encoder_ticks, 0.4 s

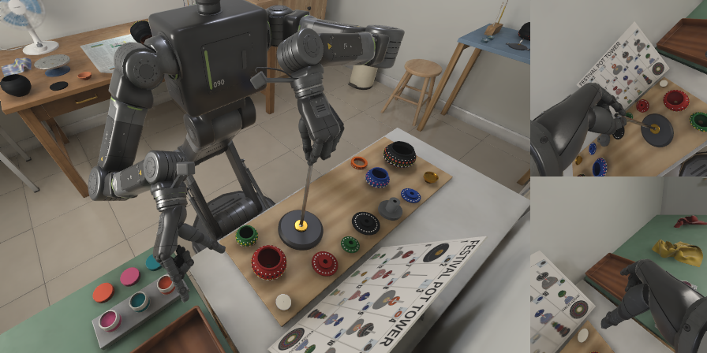R joints 9 36 -3 130 4 -85 102, 476 -339 993, 69 28 -67, 38 -93 0, 68, tips 15 -9 124, 15 103 125, 6 44 74, -10 40 66, -21 39 59. L joints 93 18 -77 110 60 -95 77, 441 -25 1089, 0 0 -100, -98 18 0, 0, tips 14 -37 125, 21 -53 125, 6 -45 69, -10 -42 62, -22 -41 56. Torso joints 324. Base. Camera 742 -383 1515, -55 41 -73, 61 79 -1
2146,2456,2018,3531,2090,1077,3210,68,15,-9,124,15,103,125,6,44,74,-10,40,66,-21,39,59,3110,2253,1168,3295,2727,970,2919,0,14,-37,125,21,-53,125,6,-45,69,-10,-42,62,-22,-41,56,324,0,0,2048

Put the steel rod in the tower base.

2146,2456,2018,3531,2090,1077,3210,68,15,-9,124,15,102,125,6,44,74,-10,40,67,-22,39,59,3110,2255,1168,3295,2726,970,2918,0,5,-36,125,26,-55,126,6,-45,69,-10,-42,61,-21,-41,56,324,0,0,2048
